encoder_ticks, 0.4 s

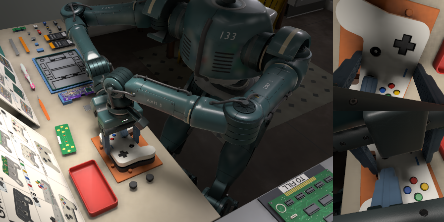R joints 73 61 -88 126 -97 29 -9, 410 -68 52, 29 77 -57, 94 -35 1, 0. L joints 90 6 -89 85 89 -91 -31, 440 -46 42, 1 1 -100, 94 -34 1, 77. Torso joints 244. Base. Camera 907 441 725, -62 -45 -64, -62 78 5
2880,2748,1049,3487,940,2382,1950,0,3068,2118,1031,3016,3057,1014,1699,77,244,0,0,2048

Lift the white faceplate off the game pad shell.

2929,2773,1070,3507,998,2472,1949,40,3070,2120,1038,3014,3065,1011,1695,67,244,0,0,2048
